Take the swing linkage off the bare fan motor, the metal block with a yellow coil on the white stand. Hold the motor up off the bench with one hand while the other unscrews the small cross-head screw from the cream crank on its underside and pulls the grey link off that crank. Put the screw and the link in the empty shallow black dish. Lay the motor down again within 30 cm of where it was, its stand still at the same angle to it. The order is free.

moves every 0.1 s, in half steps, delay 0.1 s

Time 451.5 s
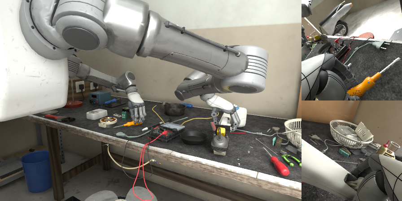C513 R575577473510598520590500456038t515526634i525582635m506578635r488576631e555511387 L479589534501600500447501585018t515469634i526436635m507432635r489434632e402514510

Rt504537486 Lt504461483
Rt503537486r500494499 Lt504461482
Rt504538485 Lt504461483i498521491r500505498
Rt503538485 Lt504461483
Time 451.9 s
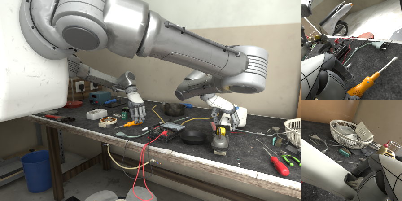C513 R575577473510597520590500456037t515526634i524582635m506576636r489573631e555511387 L479589534501600500447501585019t515468634i523435635m506432635r488435631e402514510

Rt503538485 Lt504462483
R496492499t503537485 L499498499t504462483r501505498
R494488494t503537485 L499494499t504462483
R493480490499500501500t503537485 L497488497t504462483
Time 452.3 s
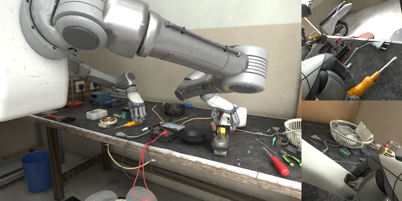C513 R575577473510597520590500456037t515526634i525582635m506576636r489573631e555511387 L479589534500600500447501585019t515468634i523435635m506432635r488435631e403514510

R490470484t503538485 L494480497t503462483
R488462481500502503500t503538485r500496499 L494474497t503462483
R485452476499502504500t503538485 L496470496t503462483
R483452474t503538485r500496499 L496470496t503462483
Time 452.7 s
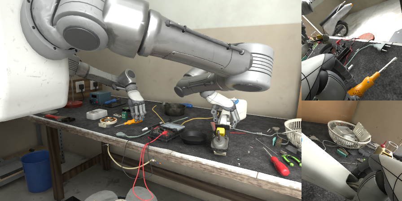C513 R574573471509597521590501456037t515526634i525581635m506576636r488574632e556509384 L479586534501600500447500585018t515468634i523435635m506432635r489435631e401512511

R482454473496500504500t503537485m500491496r500495499 L496470499t503462483
R482462470t502536486i499479494m500494498r500495499 L496470499t503462483
R483466469497500503500t502534487m500496499 L497470497t503462483
R483468469497500503500t502533487i500484496r500496499e507484485 L497470497t503462483
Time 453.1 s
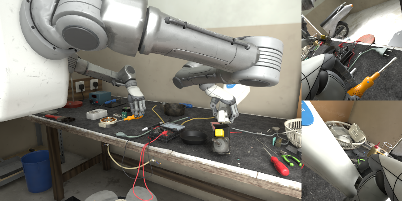C513 R570565464506598520589504455026t515530633i524575634m506569633r489573632e558506379 L479580534501600500447500585018t515468634i523435635m506432635r489435631e399509513

R483464471497500503500t501533487i500486497e507480487 L496472499t502462483
R486458477497500503500t501532487r500494498e507476490 L494470497t502462483i499521491
R490454484t501534486i499483496m500492498r500486495e506476494 L494470497t502462483
R492452491t500528489m500491498r500483494e503480506 L496470499t502462483
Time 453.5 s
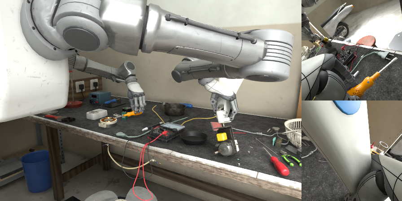C513 R568560459504598520589506455014t517538631i524568632m506567633r489578633e560502374 L479574534500600500447500585018t515468634i524435635m506432635r489435631e397506515

R494448497t500528488i499490498e503480509 L496472499t502462483
R497448500t500530487i499492499m500496499e503478511 L497472497t502462483
R497450500497500500500t500530487e503478509 L497474497t502462483i497520492
R496460499t499530487e501482510 L496476499t502462483
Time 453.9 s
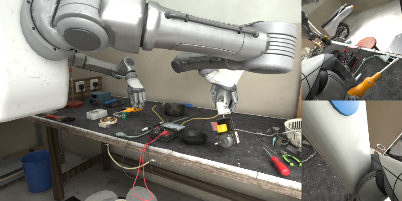C513 R567551459503598520589506455012t517537632i524566633m507563632r488575632e561498373 L479569534501600500447500585018t515468634i525435635m506432635r489435631e396503516

R497468497t499530487i499490497e500488511 L496482499t502462483
R497478497t499530487e500492508 Lt502462483i497520491
Rt499530487e500494508 Lt502462483
Rt498530487i500492498 L494498497t502462483
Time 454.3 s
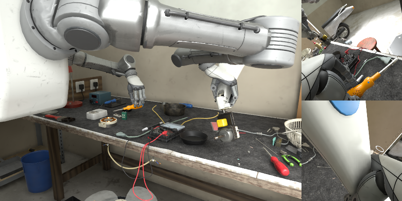C513 R567547459503598520589506455011t517537632i524566632m507563632r488575632e561495373 L479566534501600500447501585018t515468634i524435635m506432635r489435631e395501516

Rt498530487 L494496497t502462483r500505499
R496490499496500499500t498530487 Lt502462483
Rt497530488i499493499 Lt502462483m500513494
Rt497530487 Lt501462483r500506498
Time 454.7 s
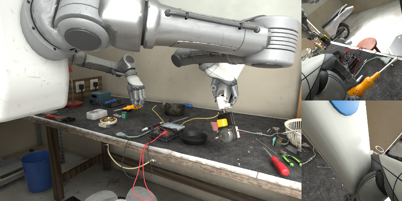C513 R567547459504598520589506455011t517537632i524566632m507563632r488575632e561495373 L479566534501600500447501585018t515468634i524435635m506432635r489435632e395501517

R494490500496498501500t497530487 L496496493501502499500t501462483
R491488503496494501500t497529487i499491498 L495494486501506496500t501462483
R484484507493486501500t496529487m500496498 L489492474503512492500t501462483
R477482511493476501500t496529487 L484490457504520487500t501462483
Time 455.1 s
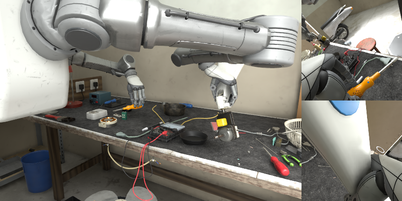C513 R567547459502598519590506458012t517537632i524567633m507563632r488575632e561495374 L479566532502600500449501586018t515468634i524435635m507432635r489435631e394501517

R470478515491468503500t496529488 L480486445504526485500t501462483
R466476517490464504500t496529488i500491498 L480484436506532483500t501462483
R464476518489462503500t495529488r501484494 L480486433506532480500t501462483
R466476519489462503500t495529488 L481488432506532477500t501462483
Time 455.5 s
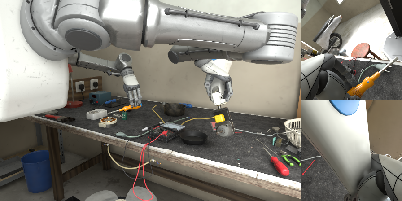C513 R561544462496599514597507479012t517537632i524567633m507562632r488575632e561493375 L476564521514599504467501594018t515468634i524435635m507432635r489435631e385501519

R464478521490462504500t495529488 L481490435507530476500t501462483
R464478521490462504500t494529488e500484511 L482490436507530476500t501462483
R464480521490460504500t494529488e498484518 L484492435507530476500t501462483
R466480519489462503500t494529487i499492498e498486518 L485490436506528475500t501462483
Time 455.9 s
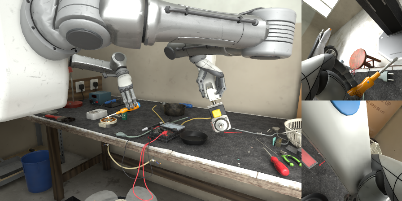C513 R554542467490599506599509506012t517537632i524567633m507562632r489575632e561491376 L474562508531595505488499599018t515468634i524435635m507432635r489435631e376502520

R463480519489462503500t494529487e498488518 L487492438507528473500t500462483
R463478522490462501500t494528487e497488523 L488492442507526473500t500462483
R462480521491462503500t493528488e497490520 L491492442509526472500t500462483
R464482521490462504500t493528488e497490517 L491492442507524470500t500462483i498519492
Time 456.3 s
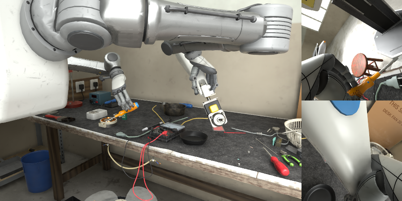C513 R548540470487599498595513529012t517537632i524567633m507562632r489575632e561488379 L472561497547588503504494600018t515468634i524435635m507432635r489435631e370505520

R464484521489462503500t493528488e495490524 L492494443509522469500t500462483
R464484521490462501500t493528488e495490524 L495494446510520468500t500462483
R463484522490462501500t492528488i500493499e495492521 L498494449512520469500t500462483
R464482521491462503500t492528488e494492525 L499490450512520469500t500462483
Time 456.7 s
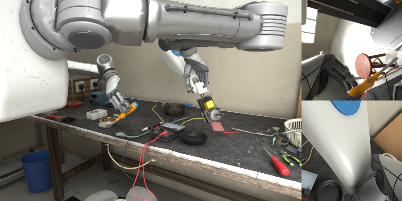C513 R541538474486598488583518553012t517537632i524567633m507562632r489575632e560486383 L472560485565576500518485597018t515468634i524435635m507432635r489435631e364509518

R463484522491462503500t492528488e493492530 L499492450513518468500t500462483
R463488519490462501500t492528488e493498527 L501494455513516468500t500462483
R463484522490462501500t492528488m499496498e491494531 L503490458515514466500t500462483
R462488521490462501500t492528488e491492531 L505492459515514466500t500462483
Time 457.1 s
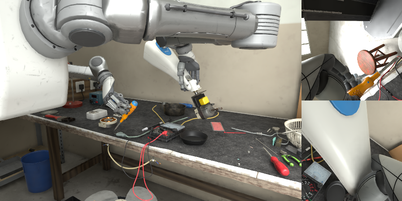C513 R533536479487597477562526574012t517537632i525568634m507562632r489575632e559485388 L474557475582558497525469592018t515468634i524435635m507432635r489435631e360513516

R462490521491462503500t492528488e491494531 L505494462515512466500t500462483e486534488
R463486522493462501500t492528488e490494532 L506492463516510465500t500462483e487528484
R463486522493462501500t492528488e488492534 L508488465519508465500t499462483e489524483
R462494518492462500500t492528488e485500537 L508496468519508468500t499462483
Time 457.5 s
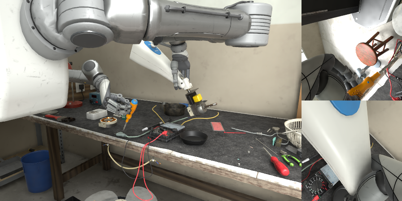C513 R526536483492595469539532586012t517537632i525568634m506563632r489575632e557484394 L476555467593536496522452585018t515468634i524435635m507432635r489435631e356519514

R462490521493462501500t492528488r500484494e484500538 L510492470519506468500t499462483
R462490521491460503500t492528488e482498539 L512492472520504466500t499462483
R463492519493462501500t492528488e482492539 L510490473522502468500t499462483
R463494519494462500500t492528488e481494541 L510492476522502468500t499462483
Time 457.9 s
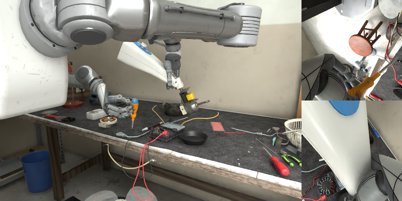C513 R518536487498592462512538592012t517537632i525568634m506563632r490575632e554484401 L479553462599514496512437576018t515468634i524435635m507432635r489435631e354525511

R462492521494462500500t492528488e480496539 L510490479523500469500t499462483
R462492521493462501500t492528488e477498542 L512488480523498469500t499462483m499514494
R462494518493462501500t492528488e477500539 L512488480524496471500t499462483
R462496518494462500500t492528488m500495498e474500542 L509492480524496471500t499462483
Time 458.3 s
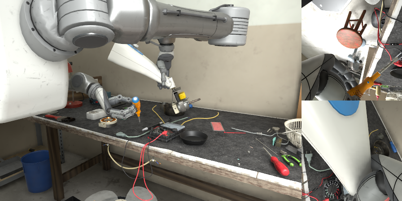C513 R512536491506591458490542590012t517537632i525568634m506563632r490575631e550483409 L482551459600495497499425566018t515468634i524435635m506432635r489435631e354530509

R463494519494464500500t492528488e473504541 L509490483526494472500t499462483
R464494518496466501500t492528488r499484493e473500541 L509488486527492473500t499462483
R470496512497472500500t492528488e478502529 L509492489527492476500t499462483
R480494508499482499500t492528488e484498521 L509492489524492476500t498462483r500506498
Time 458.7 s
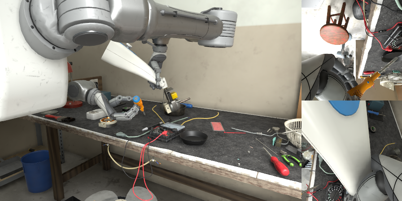C513 R505537495515589456466546582012t517537632i525568634m507562632r490575631e545484417 L484548456597476498480416551018t515468634i524435635m506433635r489435631e352541501

R490492504500490497500t492527488r500485494e488498514 L507492490520492480500t498462483e500530475
R494494500501496499500t492527488e496500507 L504494493513494487500t498462483e498528475
Rt492527488e497500503 L501494496507496493500t498462483e502514484
R499492499t492527488 L499498496t498462483e500510492
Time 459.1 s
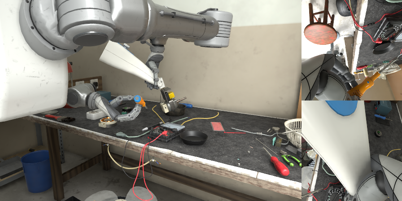C513 R503537496519588456458547577012t517537631i525568634m507562632r489575631e543484420 L485547454593463498466414538018t515468634i524435635m506433635r489435631e352549494

Rt492527488 Lt498462483i499519492e501500499
Rt492527489 Lt498462483
Rt492527489 Lt498462483i498518493
Rt492527489 Lt498462483i497516494r500507497
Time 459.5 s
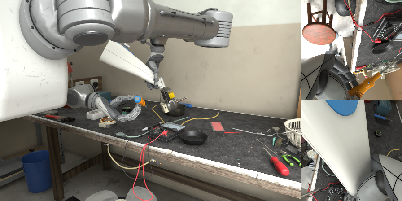C513 R503537496518588456458547577012t517537632i525568634m507562632r489575631e543484420 L485547454593462499465414536018t515469634i527436635m506433635r489435632e351551492

Rt492527488 Lt498462483
R499492496t492527488 L501498496t498462483
Rt492527489 Lt498462483
Rt492527489 Lt498462483r500506498
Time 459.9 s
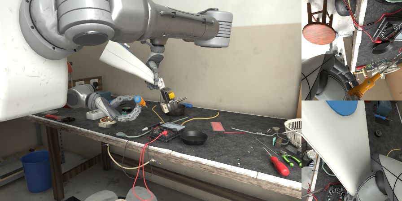C513 R503537496518588456458547577012t517537631i525568634m507562632r489575631e543484420 L486547454593462499465414536018t515468634i526435635m506432635r489435631e351551492

Rt492527489 Lt498462483
Rt492527488 Lt498462483i496517493
Rt492527488 Lt498462483e501500501
Rt492527488 Lt497462483m500514493e497518480
Rt492527489 Lt497463483e492542455
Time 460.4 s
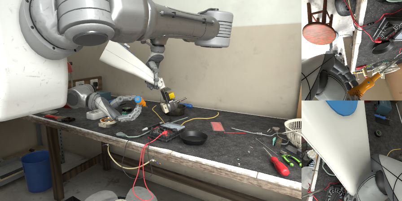C513 R503537496518588456458547577012t517537631i525568634m507562632r489575631e543484419 L486547454593462499465414536018t515468634i525435635m506432635r489435631e351551492

Rt492527489 Lt497463483e491556433
Rt492527489 L499498496501500499500t497463483e495562421
Rt492527488 Lt497463484e500562408
Rt492527488 Lt497463484r500507497e506564397
